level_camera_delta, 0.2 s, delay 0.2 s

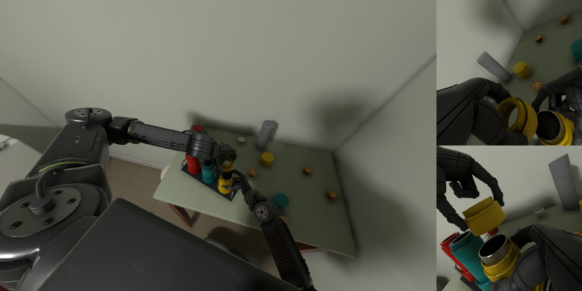R 36 584 276, -89 34 29, 31 0 95, 51, tips 13 6 105, 20 70 105, 5 71 105, -8 34 51, -18 33 46. L 32 503 310, 0 100 1, -77 1 -64, 51, tips 13 -8 104, 21 -72 105, 4 -72 105, -8 -36 47, -18 -35 43. Base. Head 23 52. Camera 675, 0 78 62, 100 0 0

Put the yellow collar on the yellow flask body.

R500500500500500500485t502528495i499485498m500486497r500500498l500501498 L503510465500498500485t502472495i498516498m501514497r500500500l500500500 B500500500
